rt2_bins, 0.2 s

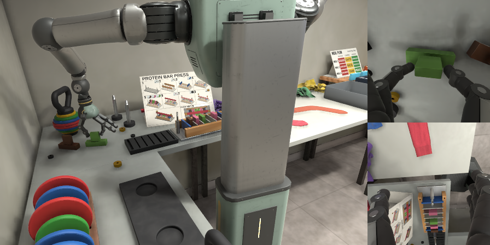R 476 -331 261, 1 0 -100, -99 -16 -1, 126, tips 0 -75 145, 23 74 147, 0 74 147, -23 74 147. L 441 525 65, -2 -7 -100, 21 98 -7, 48, tips 0 34 145, 23 -102 130, 0 -31 147, -23 -103 129. Base. Camera -686 367 548, 89 -23 -39, -26 -96 -4

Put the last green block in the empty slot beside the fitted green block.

0 128 128 128 128 128 128 0 128 128 128 128 128 128 128 128 128 128 128 128 128 128 128 128 128 128 179 128 125 128 128 128 128 128 132 128 128 128 128 128 128 128
